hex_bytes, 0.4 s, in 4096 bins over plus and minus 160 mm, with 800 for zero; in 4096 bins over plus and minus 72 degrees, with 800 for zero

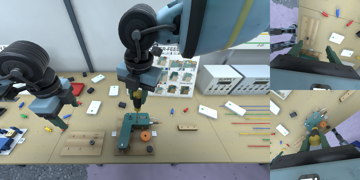R 10 262 225, 1 100 1, 89 0 -45, 31. L -235 320 196, 0 100 0, -1 0 100, 80. Base. Head 0 45. Camera 498, 0 71 71, 100 0 0

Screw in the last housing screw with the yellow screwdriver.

7FE8077837FE7FF8F1FF280080080080080080046A800800800800800
